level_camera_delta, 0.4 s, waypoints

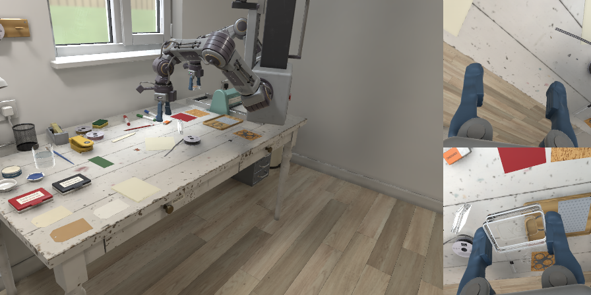R -122 400 1691, 0 100 0, 53 0 85, 59. L -193 381 1124, 0 100 0, 22 0 98, 72. Base. Camera 743, 2 41 91, 100 -6 0

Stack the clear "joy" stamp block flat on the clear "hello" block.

R501500500500500500491 L500500500 B470371488
